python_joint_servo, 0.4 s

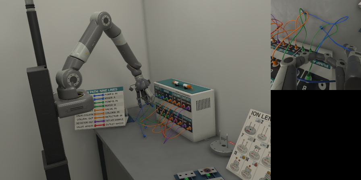R joints -13 35 7 114 -55 41 -49, 575 81 170, 18 -29 -94, -5 95 -31, 0, tips 0 -9 160, 30 96 176, 0 8 163, -30 94 176. Torso joints 961. Base. Camera -117 -1414 689, 36 90 -25, 91 -39 -11
arm.servo_j([-0.226, 0.605, 0.130, 1.987, -0.958, 0.718, -0.853])
arm.gripper.move(0.000)
arm.move_thumb(0.000, -0.009, 0.160)
arm.move_index(0.030, 0.096, 0.176)
arm.move_middle(0.000, 0.008, 0.163)
arm.move_ring(-0.030, 0.094, 0.176)
torso.move(0.961)
base.move(0.000, 0.000, 0.000)

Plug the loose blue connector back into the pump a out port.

arm.servo_j([-0.286, 0.534, 0.114, 1.964, -0.988, 0.914, -0.928])
arm.move_thumb(0.000, 0.001, 0.153)
arm.move_index(0.030, 0.095, 0.176)
arm.move_middle(0.000, -0.008, 0.153)
